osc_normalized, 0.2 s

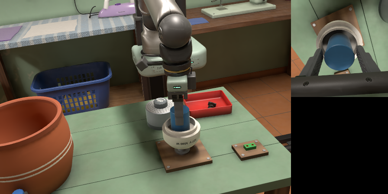R 679 -88 137, -1 0 -100, -95 30 1, 62. Camera 1325 -263 551, -87 12 -47, 19 98 -10

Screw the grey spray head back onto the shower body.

[0.000, 0.000, 0.104, -0.001, 0.000, 0.021, -0.13]
